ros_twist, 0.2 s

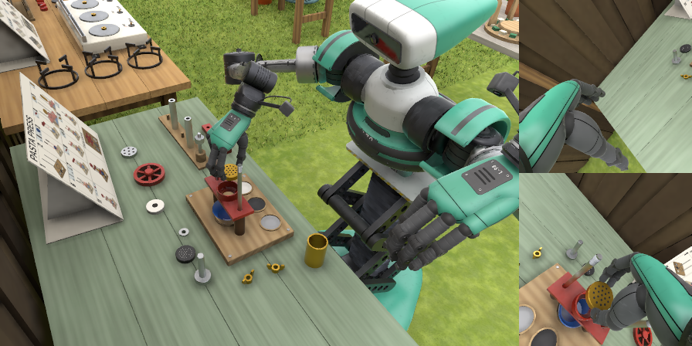R 509 -81 959, 2 0 -100, 96 27 2, 43, tips 15 17 125, 24 75 125, 6 75 125, -10 42 56, -22 42 51. L 459 398 1185, 0 0 -100, -95 30 0, 96, tips 15 12 123, 21 -106 124, 4 -106 125, -13 -107 122, -28 -104 102. Base. Camera 836 561 1592, -40 -63 -67, -86 51 3

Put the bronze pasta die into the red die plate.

right_twist: {linear: {x: 0.001, y: -0.029, z: -0.138}, angular: {x: 0.00, y: 0.00, z: 0.00}}
right_gripper: {position: 0.028}
right_thumb: {thumb_x: 0.000, thumb_y: 0.000, thumb_z: 0.000}
right_index: {index_x: 0.000, index_y: 0.000, index_z: 0.000}
right_middle: {middle_x: 0.000, middle_y: 0.000, middle_z: 0.000}
right_ring: {ring_x: 0.000, ring_y: 0.000, ring_z: 0.000}
right_little: {little_x: 0.000, little_y: 0.000, little_z: 0.000}
left_twist: {linear: {x: 0.000, y: 0.000, z: 0.000}, angular: {x: 0.00, y: 0.00, z: 0.00}}
left_gripper: {position: 0.096}
left_thumb: {thumb_x: 0.000, thumb_y: 0.000, thumb_z: 0.000}
left_index: {index_x: 0.000, index_y: 0.000, index_z: 0.000}
left_middle: {middle_x: 0.000, middle_y: 0.000, middle_z: 0.000}
left_ring: {ring_x: 0.000, ring_y: 0.000, ring_z: 0.000}
left_little: {little_x: 0.000, little_y: 0.000, little_z: 0.000}
cmd_vel: {linear: {x: 0.000, y: 0.000}, angular: {z: 0.00}}
